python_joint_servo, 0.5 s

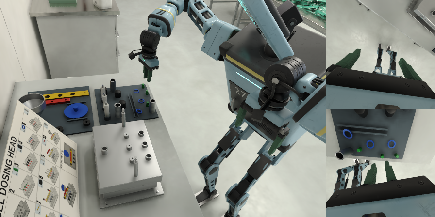R joints 49 113 -38 129 98 -65 26, 314 -470 920, 1 0 -100, 0 -100 0, 24. L joints 142 44 -81 121 120 -102 82, 362 171 1122, -1 0 -100, 0 -100 0, 110. Torso joints 405. Base. Camera 882 387 1612, -48 -59 -65, -82 57 8
right.servo_j([0.855, 1.966, -0.667, 2.249, 1.715, -1.141, 0.448])
right.gripper.move(0.024)
left.servo_j([2.483, 0.768, -1.421, 2.118, 2.099, -1.776, 1.433])
left.gripper.move(0.110)
torso.move(0.405)
base.move(0.000, 0.000, 0.000)

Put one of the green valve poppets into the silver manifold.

right.servo_j([0.794, 1.912, -0.748, 2.229, 1.589, -1.053, 0.475])
left.servo_j([2.482, 0.781, -1.419, 2.124, 2.102, -1.785, 1.427])
